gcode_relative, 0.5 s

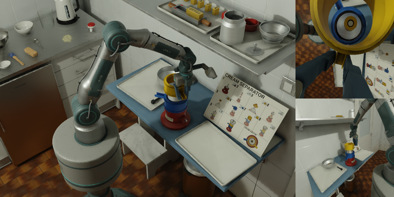R 547 -88 269, 1 0 -100, 99 -16 0, 25. Base. Camera -201 -1200 1449, 32 67 -67, 89 -46 -4

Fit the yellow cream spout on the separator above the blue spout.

G91 G1 X-0.1 Y0.4 Z-48.5 A0.0 B0.0 C0.0 S17.3
